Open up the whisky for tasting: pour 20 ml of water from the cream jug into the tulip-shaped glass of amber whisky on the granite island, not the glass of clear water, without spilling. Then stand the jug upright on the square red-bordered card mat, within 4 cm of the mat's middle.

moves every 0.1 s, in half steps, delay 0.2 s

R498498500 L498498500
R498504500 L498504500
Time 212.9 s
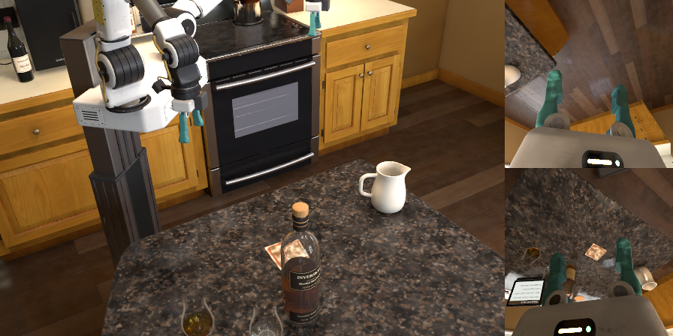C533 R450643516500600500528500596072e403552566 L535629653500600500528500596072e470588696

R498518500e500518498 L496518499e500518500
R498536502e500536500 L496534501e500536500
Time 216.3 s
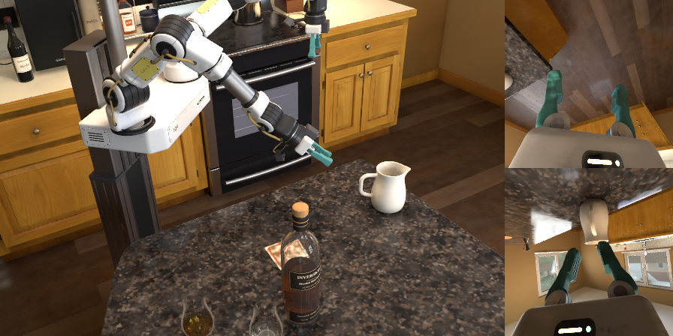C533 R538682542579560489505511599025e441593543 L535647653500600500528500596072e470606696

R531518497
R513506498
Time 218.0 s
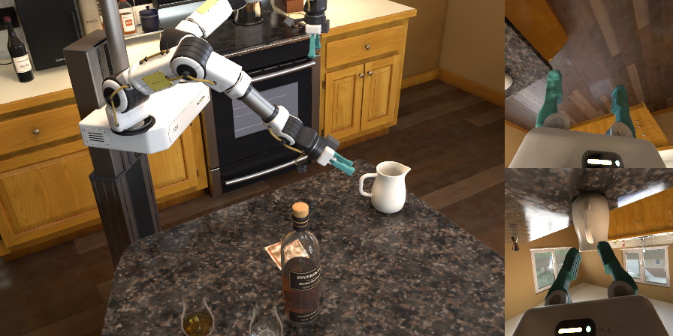C533 R552690541581557490504512599025e451607543 L535647653500600500528500596072e470606696

R529522485500484500500
R510508477500472500500
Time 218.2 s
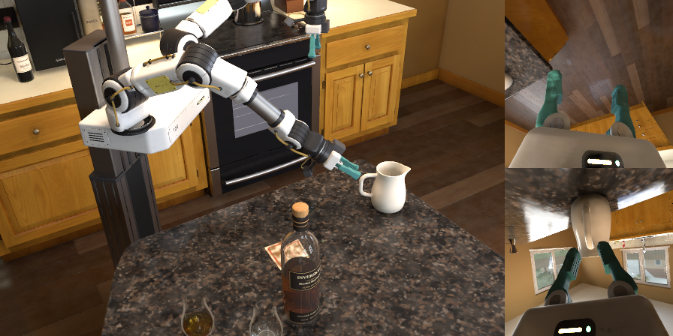C533 R556693541581557490504512599025e454612544 L535647653500600500528500596072e470606696

R499498469500464498500
R496496467500462498500
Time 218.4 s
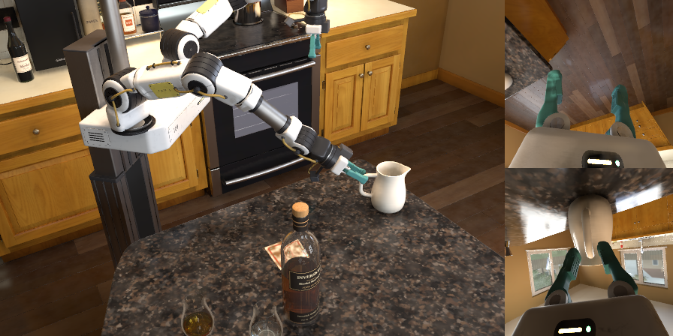C533 R560696540582557494499512599025e456618542 L536647653500600500528500596072e470606696

R498496465500462498500
R502496468500464498500
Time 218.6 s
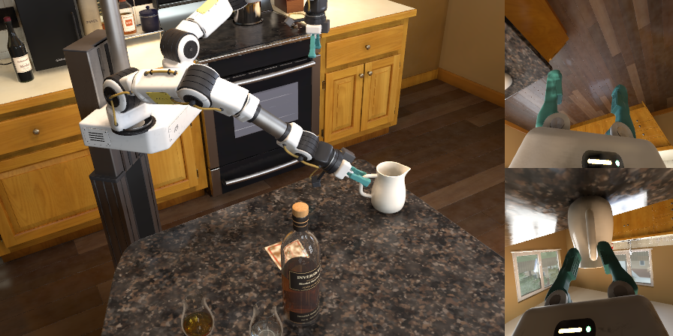C533 R561697538582558504487512598025e453623534 L535647653500600500528500596072e470606697

R502496468500466498500
R501496474500470498500
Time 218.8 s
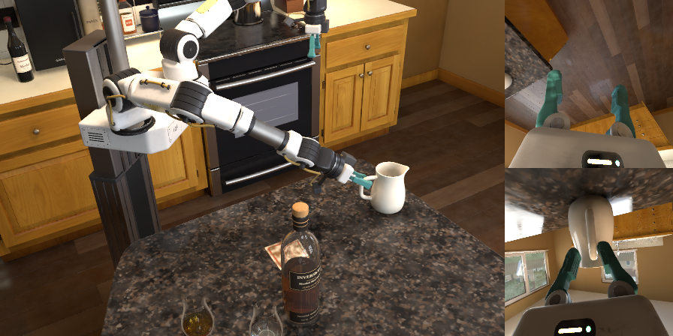C533 R561697535581557514474512596025e449630528 L535646653500600500528500596072e470606696

R499498480500478498500
R498498487500486498500
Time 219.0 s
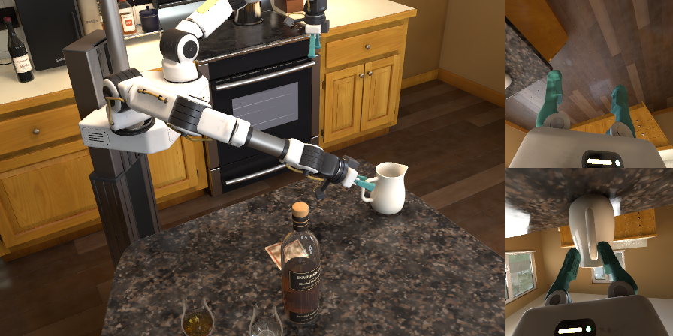C533 R562696532578557524463512592025e448637526 L535647653500600500528500596072e470606696

hold
R498498500500498500500
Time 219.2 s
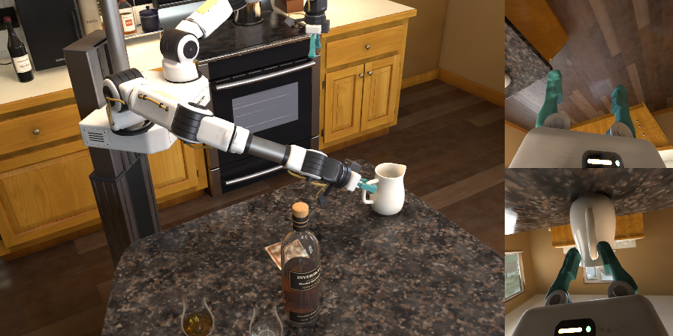C533 R562696529576557531455512589025e448642527 L535647653500600500528500596072e470606696

hold
hold
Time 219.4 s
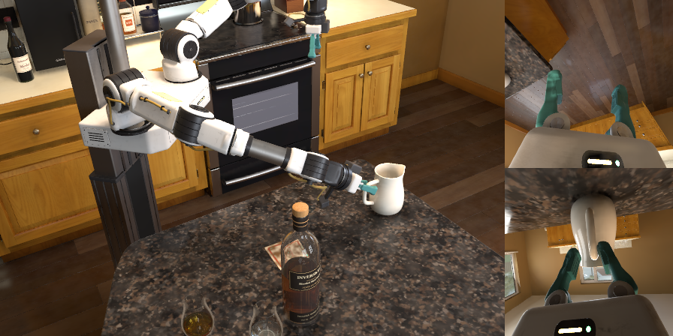C533 R562696529576557533453512587025e449643528 L535647653500600500528500596072e470606696

hold
hold
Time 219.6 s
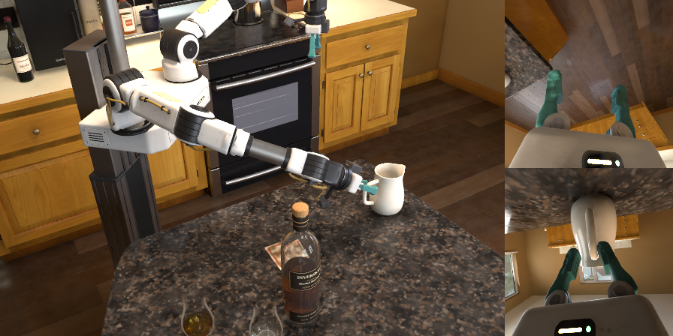C533 R562696528575557533453512587025e449643528 L535647653500600500528500596072e470606696

R496496501
R493494503
